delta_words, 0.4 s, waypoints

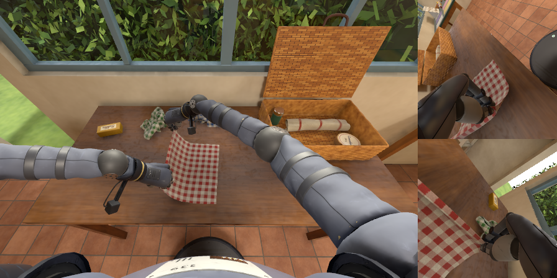R -166 567 509, -13 96 26, -99 -14 1, 0, tips 16 44 124, 23 52 126, 5 47 125, -12 47 121, -27 49 109. L -170 565 226, -13 97 22, -99 -14 1, 0, tips 12 -41 124, 21 -49 125, 4 -48 126, -12 -47 122, -27 -49 109. Base. Head 0 52. Camera 693, 0 79 62, 100 0 0

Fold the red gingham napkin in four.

R right 5 tipaway 0t501516493i497487495m500494497r500500500l500500500 L right 3 near 1 tipaway 0 open 1t504481492i499510496m500506497l500500500 B500500500
